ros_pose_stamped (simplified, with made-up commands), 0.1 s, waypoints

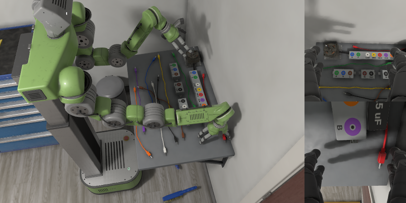R 663 -264 26, -1 0 -100, 100 -1 -1, 126, tips 18 -74 147, 18 74 147, -18 75 147, -18 -74 147. L 585 165 304, 64 0 -77, 0 -100 0, 126, tips 18 74 147, 18 -74 147, -18 -74 147, -18 74 147. Base. Camera 329 -817 1246, 3 56 -82, 99 -14 -6
right_pose: {position: {x: 0.6626, y: -0.2643, z: 0.0264}, orientation: {x: -0.712, y: -0.702, z: 0.003, w: 0.006}}
right_gripper: {position: 0.1261}
right_thumb: {thumb_x: 0.0184, thumb_y: -0.0739, thumb_z: 0.1466}
right_index: {index_x: 0.0184, index_y: 0.0737, index_z: 0.1467}
right_middle: {middle_x: -0.0184, middle_y: 0.0746, middle_z: 0.1469}
right_ring: {ring_x: -0.0184, ring_y: -0.0737, ring_z: 0.1467}
left_pose: {position: {x: 0.5850, y: 0.1648, z: 0.3036}, orientation: {x: -0.940, y: 0.001, z: -0.342, w: 0.001}}
left_gripper: {position: 0.1261}
left_thumb: {thumb_x: 0.0184, thumb_y: 0.0740, thumb_z: 0.1466}
left_index: {index_x: 0.0184, index_y: -0.0741, index_z: 0.1465}
left_middle: {middle_x: -0.0184, middle_y: -0.0741, middle_z: 0.1465}
left_ring: {ring_x: -0.0184, ring_y: 0.0741, ring_z: 0.1465}
base: {forward: 0.0000, left: 0.0000, turn_left: 0.000}

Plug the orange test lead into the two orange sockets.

right_pose: {position: {x: 0.6625, y: -0.2645, z: 0.0195}, orientation: {x: -0.711, y: -0.704, z: -0.001, w: 0.001}}
right_thumb: {thumb_x: 0.0184, thumb_y: -0.0738, thumb_z: 0.1467}
right_index: {index_x: 0.0184, index_y: 0.0736, index_z: 0.1467}
right_middle: {middle_x: -0.0184, middle_y: 0.0736, middle_z: 0.1467}
right_ring: {ring_x: -0.0184, ring_y: -0.0736, ring_z: 0.1467}
left_pose: {position: {x: 0.5846, y: 0.1650, z: 0.3037}, orientation: {x: -0.940, y: 0.002, z: -0.342, w: 0.002}}
base: {forward: -0.0005, left: 0.0001, turn_left: 0.000}
